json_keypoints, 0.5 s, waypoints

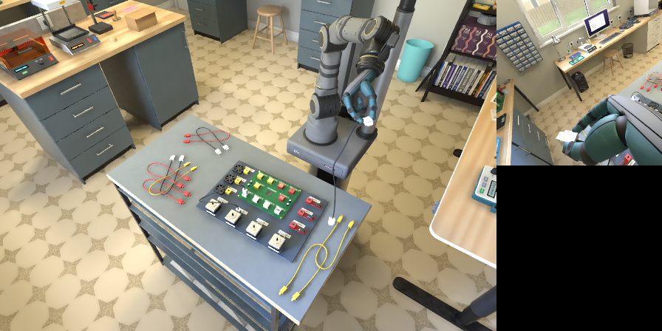R 416 257 1313, 50 72 -48, 66 -68 -32, 6, tips 13 27 104, 13 53 105, 6 37 53. Base. Camera 1006 405 1758, -51 -45 -73, -62 78 -5
{"arm": {"points": [356.0, 171.0, 1370.7, 407.2, 266.0, 1316.7, 424.3, 248.6, 1308.4], "thumb": [13.0, 26.7, 104.3], "index": [13.3, 52.6, 104.7], "middle": [5.5, 37.5, 52.8]}, "base": [0.0, 0.0, 0.000]}

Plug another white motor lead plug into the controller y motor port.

{"arm": {"points": [356.0, 170.9, 1370.8, 409.1, 264.0, 1315.9, 422.4, 250.5, 1309.4], "thumb": [14.0, 35.1, 102.0], "index": [14.5, 44.2, 102.0], "middle": [5.5, 37.6, 52.8]}}
